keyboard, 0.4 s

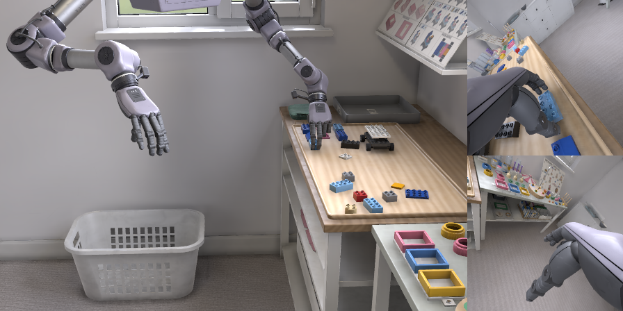R -211 477 1426, 0 100 0, 67 0 -74, 96, tips 15 -12 123, 26 105 124, 5 106 125, -16 106 122, -40 102 103. L 278 704 2102, 0 100 0, -1 0 100, 76, tips 15 -2 124, 25 -93 125, 5 -92 126, -11 -40 66, -27 -38 60. Base. Camera 732, 0 34 94, 100 1 0

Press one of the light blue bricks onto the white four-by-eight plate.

L> f4 x5 thumb 0 -4 0 index 0 4 0 middle 0 3 0
